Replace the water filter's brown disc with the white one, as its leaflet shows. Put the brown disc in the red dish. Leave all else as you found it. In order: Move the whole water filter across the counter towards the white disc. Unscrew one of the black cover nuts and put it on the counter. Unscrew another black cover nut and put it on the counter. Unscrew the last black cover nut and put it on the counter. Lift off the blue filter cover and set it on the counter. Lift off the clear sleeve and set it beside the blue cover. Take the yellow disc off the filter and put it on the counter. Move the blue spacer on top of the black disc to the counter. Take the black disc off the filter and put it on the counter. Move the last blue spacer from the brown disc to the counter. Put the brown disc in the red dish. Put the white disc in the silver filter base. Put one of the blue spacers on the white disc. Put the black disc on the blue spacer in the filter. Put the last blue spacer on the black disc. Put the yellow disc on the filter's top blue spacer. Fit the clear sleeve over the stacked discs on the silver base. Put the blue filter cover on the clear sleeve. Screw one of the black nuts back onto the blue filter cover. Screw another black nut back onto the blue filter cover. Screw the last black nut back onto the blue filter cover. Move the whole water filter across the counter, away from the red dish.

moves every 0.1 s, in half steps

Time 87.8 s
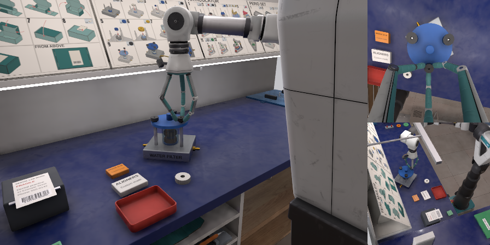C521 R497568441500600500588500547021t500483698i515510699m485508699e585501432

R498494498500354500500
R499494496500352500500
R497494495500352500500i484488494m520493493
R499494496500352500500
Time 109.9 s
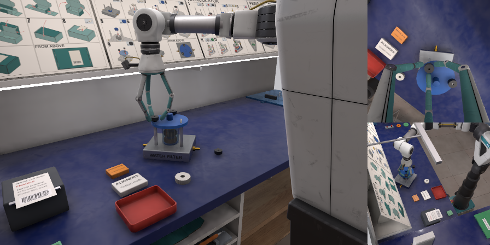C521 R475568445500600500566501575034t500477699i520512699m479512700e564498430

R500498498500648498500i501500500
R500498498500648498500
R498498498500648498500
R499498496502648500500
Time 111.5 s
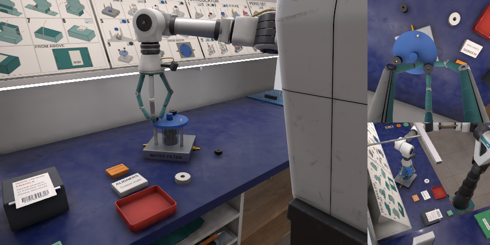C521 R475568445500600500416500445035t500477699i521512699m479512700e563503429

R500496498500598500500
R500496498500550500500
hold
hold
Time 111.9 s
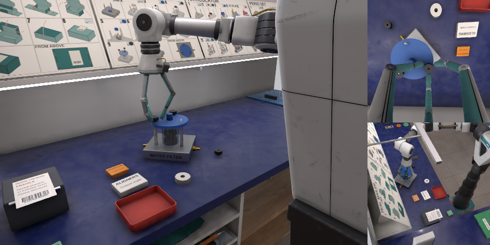C521 R475568445500600500401500486035t500477699i521512699m479512700e563503429

R499498496500500500500
hold
Rt500502501i498499500m503499500
R501498496500498500500t500504501i496498500m505498500
R501498496500494500500t500504500i496498500m505497500
R501498496500490500500t500506500i496498500m505497500
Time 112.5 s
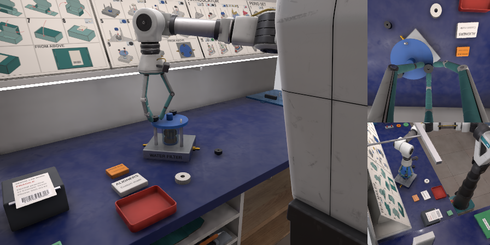C521 R475568445500600500401500485027t500480700i518510699m483510700e563503429

R500498498500488500500t500506500i496498500m501499500
R500496498500488500500t500501500i496498500
R498498498500480500500t500503498i497498499m505497498
R498498498500442500500t500508497i492494497m512493496
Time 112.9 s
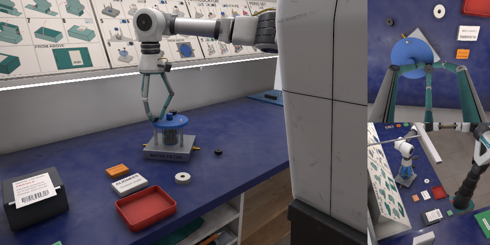C521 R475568445500600500403500477024t500482700i516510700m483509700e563503429

R499498496500398500500t500512496i488492495m515492495
R499496496500366500500
R499496496500354500500
R499496496502350500500
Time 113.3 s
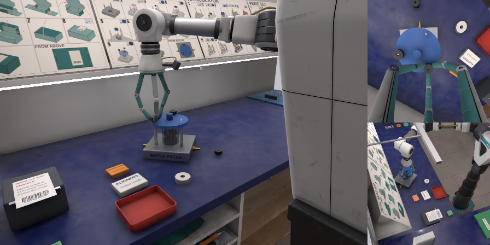C521 R475568445500600499439500421022t500483699i515509699m485508700e563502429

R499496496502350500500t500512497i487492495m515492495
R499496496500350500500t500514496i485491494m516491494
R499496496500350500500t500515495i483490493m518490493
R499496496500350500500
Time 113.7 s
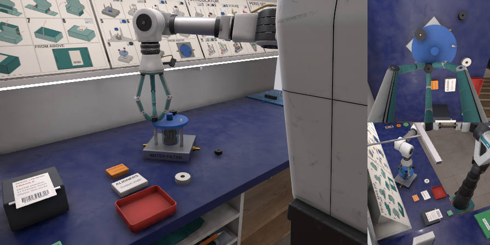C521 R475568445500600500523500403021t500483699i515509699m485508699e563500430

R499496496500350500500
R499496496500350500500
R499496494500350500500
R499496494500350500500
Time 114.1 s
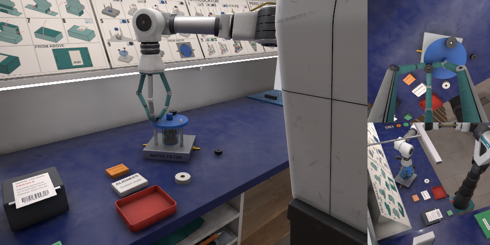C521 R475568445500600500590500457021t500483699i515509699m485509699e563499430

R499496494500350500500
R499496494500350500500
R499496494500350500500
R501496494500350500500
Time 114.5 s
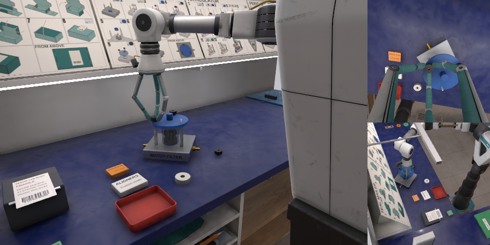C521 R475568445500600500590500544021t500484699i515509699m485509700e563497430

R501496494500350500500
R501496496500350500500
R501496496500350500500
R501496496498350500500
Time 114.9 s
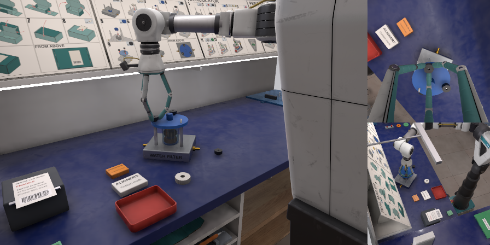C521 R475568445500600500522500598021t500484699i515509699m485509700e563496430

R501496496498350500500
R501496496500350500500
R501496496500358500500
R501496496500400500500
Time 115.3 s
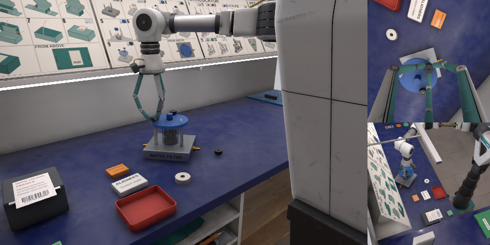C521 R475568445500600500438500579021t500484699i515509699m485509700e564496430

R500496498500448500500
Rt500509498i488492495m513492495
hold
Rm514492495
Rt500507498i491494497m511494497
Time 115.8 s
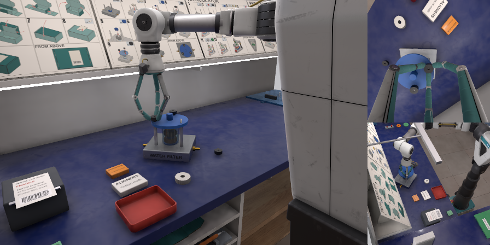C521 R475568445500600500422500563022t500483699i515509699m485509700e564496430

R501496496500502500500t500503499i497498499m504498499
R501498496500508500500t500499500i501500500m499500500
R501498496500522500500i501501500m499501500
R499498496500540500500t500498500i501501500m498501500
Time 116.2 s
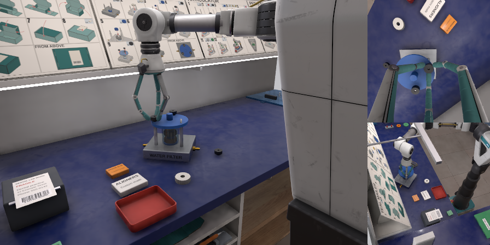C521 R475568445500600500427500568026t500482700i517510699m483510700e564496430

R499498496500578500500t500498500i502501500
R499498496500612500500t500495500i504502500m496502500
R500498498500636500500
R500496498500644500500i502501500m498501499
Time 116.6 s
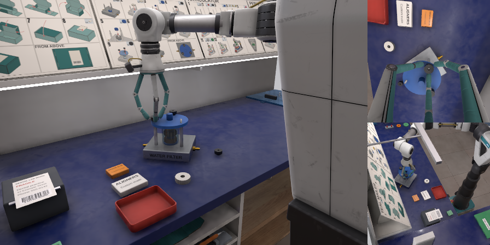C521 R475568445500600500483500599034t500477700i520512699m479512700e564496430

R500496498500648500500
R501498496500648500500
R501498496500648500500
R499498496500648500500
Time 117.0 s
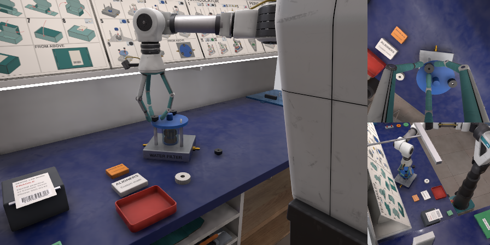C521 R475568445500600500566500575035t500476700i520512699m479512699e564497430

R498496498500648500500
R499498496500648498500
R501498496500648498500
R501498496500648498500
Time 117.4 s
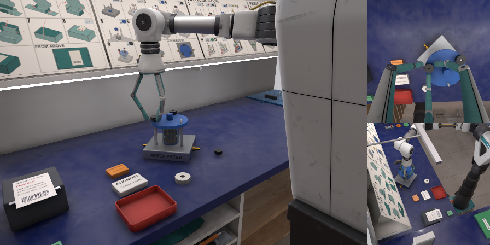C521 R475568445500600500600500497035t500476700i520512699m479512699e563498430

R500498498500648500500
R500496498502646500500
R500498498502646500500
R499496496500648500500
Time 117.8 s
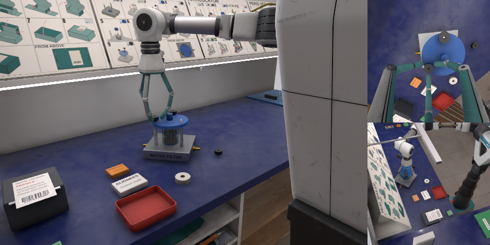C521 R475568445500600500562500421035t500476700i520512699m479512699e563499430

R499498496500648500500
R499498496500648500500
R501498496500648498500
R501496496500648500500
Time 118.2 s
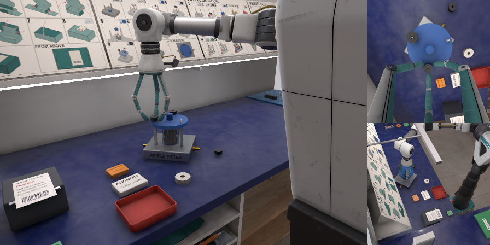C521 R475568445500600500478500402035t500476700i520512699m479512699e563501430

R500496498500648500500
R498498498500648500500
R498498498500648500500
R499498496500640500500
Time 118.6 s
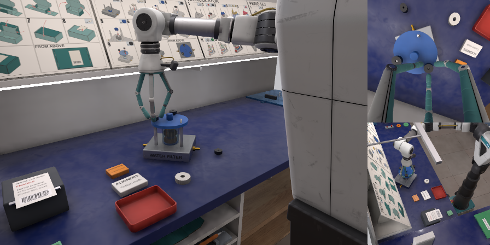C521 R475568445500600500411500455035t500476700i520512699m479512699e563502429

R501498496500598500500
R501498496500550500500
hold
hold
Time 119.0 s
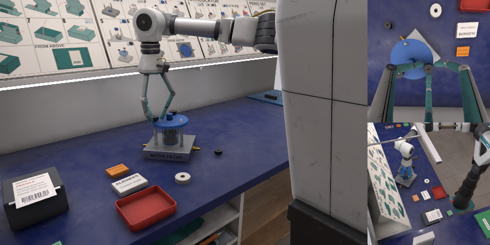C521 R475568445500600500401500486035t500476700i520512699m479512699e563503429

R499496496500500500500
hold
Rt500503500i498499500m502499500
R500498498500498500500t500505500i496497500m504498500
R500498498500494500500t500505500
R500498498500490500500t500505500i496498500m504498500
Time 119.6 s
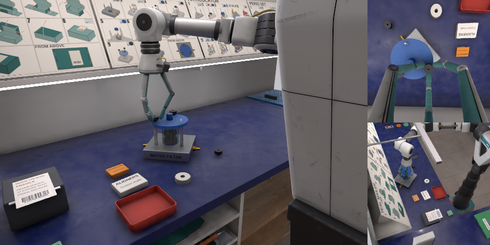C521 R475568445500600500401500485027t500481700i517510699m482510699e563503429

R501498496500488500500t500501500i496498500m504498500
R499498496500488500500i496498500m504498500
R498498498500480500500t500503499i497498499m502499499
R498498498502442500500t500509497i492495497m509495497
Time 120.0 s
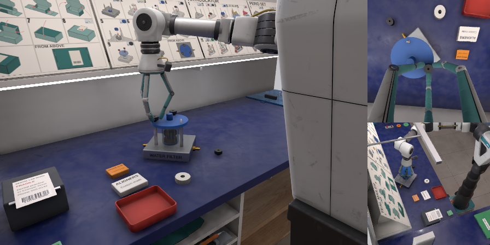C521 R475568445500600499403500474024t500481700i515509700m483509699e563503429

R500498498502398500500t500515495i486492494m515492494
R498496498502366500500t500516495i484490493m517491493
R498496498500354500500
R497496495500350500500t500514496
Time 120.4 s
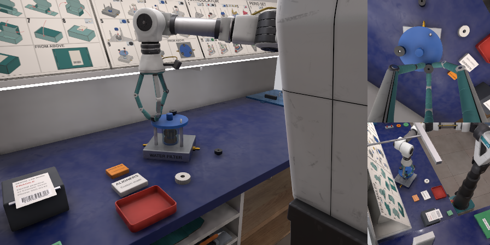C521 R476568445500600500448500414021t500483699i514508699m485509699e563502429

R497496495500350500500i484491494m516490494
R499496496500350500500
R499496496500350500500
R497496495500350500500
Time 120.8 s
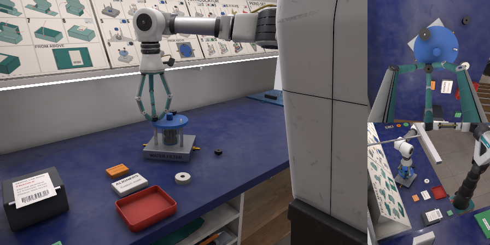C521 R476568445500600500534500406021t500483699i514508699m485509699e563500430

R497496493500350500500
R497496493500350500500
R499496494500350500500
R499496494500350502500
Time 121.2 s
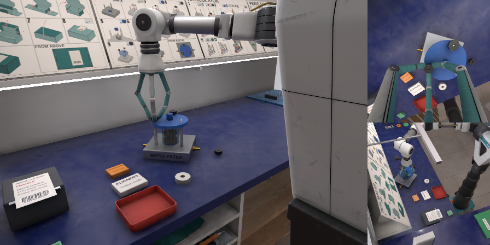C521 R475568445501600500590500457021t500483699i515508699m485509699e563499430

R499496494500350502500
R499496494500350500500
R499496494500350500500
R501496494500350500500
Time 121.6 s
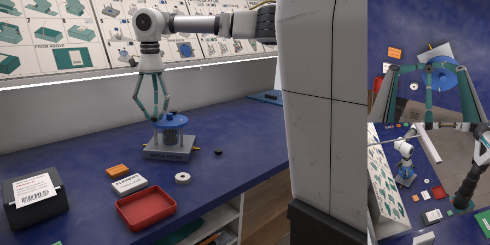C521 R475568445500600500585500553021t500484699i514508699m485510699e563498430

R501496494500350500500t500513496i483490493m516489494
R501496494500350500500
R501496494500350500500
R501496496500350500500
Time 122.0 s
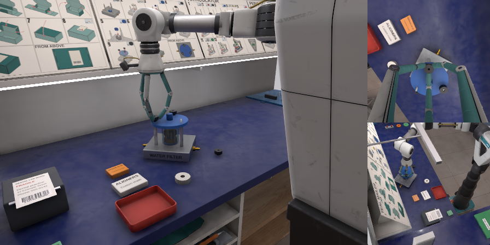C521 R475568445500600500511500599021t500484699i514509699m484509699e563497430

R501496496500350500500
R501496496500350500500
R501496496500358500500
R500496498500400500500
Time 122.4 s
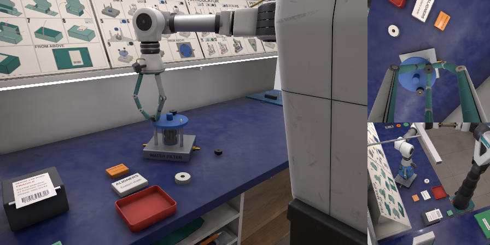C521 R475568445500600500431500573021t500484699i513509699m484509699e564496430

R500496498500448500500
hold
hold
hold
R500496498500502500500t500510497i488493495m513492495
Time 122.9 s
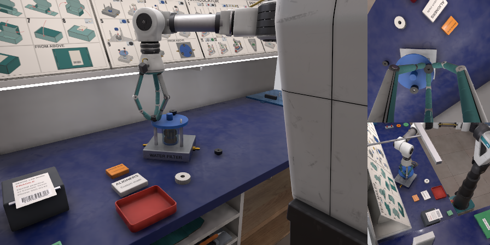C521 R475568445500600500422500563021t500483699i514508699m484509699e564496430

R500498498500508500500t500503499i496497499m505497499
R500498498500522500500t500499500i501500500m499500500
R501498496500540500500t500499500i501501500m499501500
R501498496500576500500t500499500i501501500m498501500
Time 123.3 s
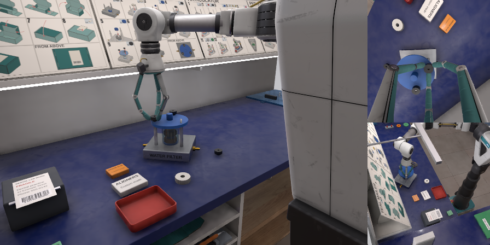C521 R475568445500600500430500571025t500482699i516509699m483510700e564496430

R501498496500610500500t500498500i501502500m498501500
R500498498500634498500t500496500i503503500m496502500
R501498496500642498500t500496500i504503500
R499496496500644500500t500497500m499501500
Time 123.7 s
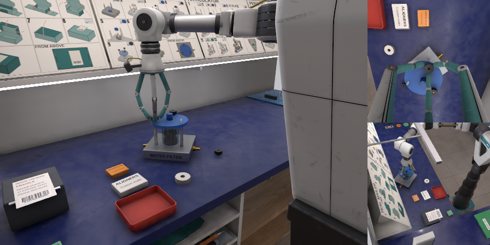C521 R475568445500600500493500600033t500478699i519511700m479512700e563497430

R499496496502644500500
R498496498502644500500
R498498498500644500500
R499498496500644500500
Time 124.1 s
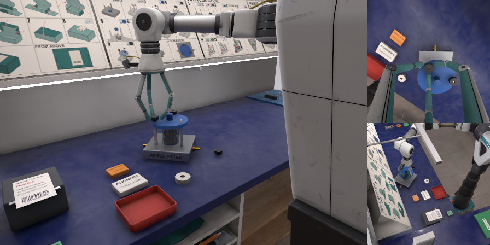C521 R475568445500600500571500570035t500477699i521512700m479512700e563497430

R501498496500644500500
R501498496500642500500
R500498498500642500500
R500498498500644500500
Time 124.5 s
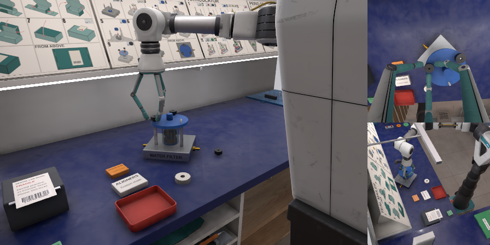C521 R475568445500600500600500493035t500477699i521512700m480512700e564499430

R501496496500644498500
R499496496500644498500
R499496496500644500500
R498498498502644500500
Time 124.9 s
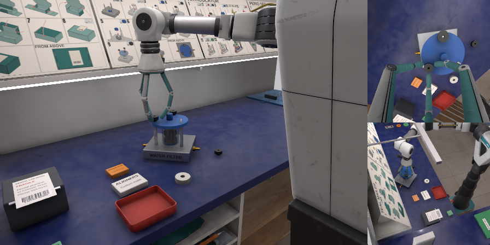C521 R475567445500600500559500420035t500477699i521512700m480512700e563500430

R500498498500644500500
R501498496500644500500
R499498496500644500500
R501498496500644498500
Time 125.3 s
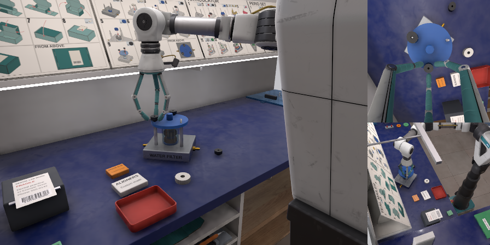C521 R475568445499600500478500402035t500477699i521512700m480512700e563501430

R500498498500636498500
R500496498500596500500
R499496496500550500500
hold
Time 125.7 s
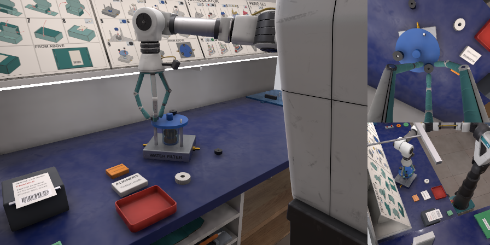C521 R475567445500600500425500434035t500477699i521512700m480512700e563502429

hold
hold
R498498498500496500500t500502500i498498500m502498500
R500498498500494500500t500505500i496497500m504497500
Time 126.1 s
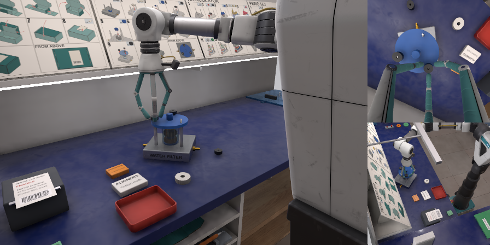C521 R475568445500600500424500434032t500478699i520511700m481511700e563502429

R501498496500490500500i496497500m504497500
R501498496500490500500t500505500i496497500m505498500
R499498496500488500500t500505500i495497500m505498500
R499498496500480500500t500499500m501500500
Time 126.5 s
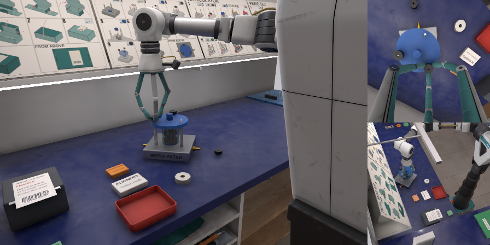C521 R475568445500600500429500430024t500482700i516509700m484509700e563502429

R499498496500442500500t500503499i495497498m505497498
R499498496500398500500t500509497i490494496m512494496
R498496498502366500500t500512496i489493495m514493495
R498496498502356502500m513493495
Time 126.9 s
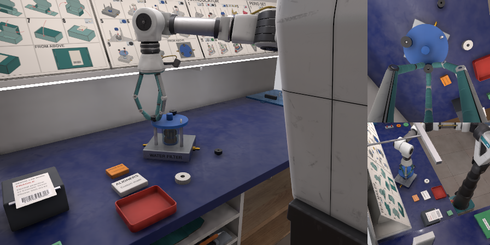C521 R475568445500600500480500402022t500482699i515508699m485509700e563501429

R498496498500354502500
R499496496500352500500t500512497i487493495m513491495
R499496496500352500500t500513496i485492494m515490494
R499496496500352500500t500514495i483490493m517489493
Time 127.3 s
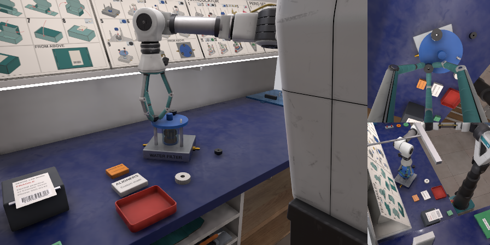C521 R475568445500600500562500422021t500482699i515508699m485509699e563500430

R499496496500352500500
R497496493500352500500t500514496i484491494
R497496493500352500500m516488493
R499496494500352502500
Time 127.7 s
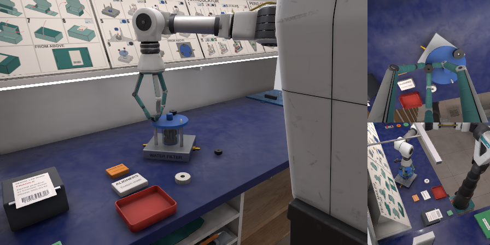C521 R475568445500600500600500498021t500483699i514508699m485509699e563499430

R499496494500352502500
R499496494500352500500
R499494494500352500500
R499494494500352500500
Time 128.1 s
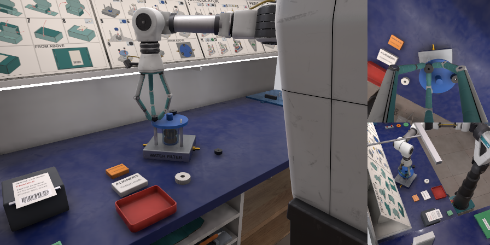C521 R475568445500600500565500576021t500483699i514509699m485509699e563497430

R501494494500352500500
R501492494500352500500
R501492494500352500500
R501492496500352500500
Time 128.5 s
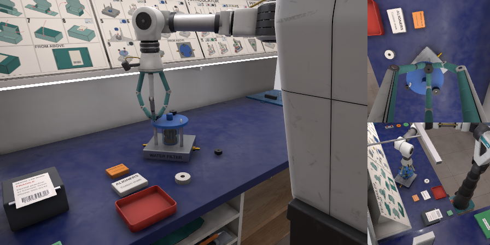C521 R475567445500600500483500598021t500483699i514509699m485509699e563496430

R501496496500352500500
R500496498500360500500
R500498498500402500500
R500498498500450500500
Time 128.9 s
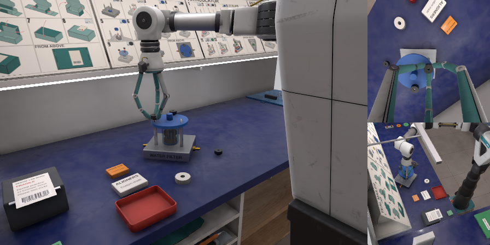C521 R475567445500600500421500561021t500483699i514508699m485509699e564495430

hold
hold
hold
R501476496
R505454495500504500500
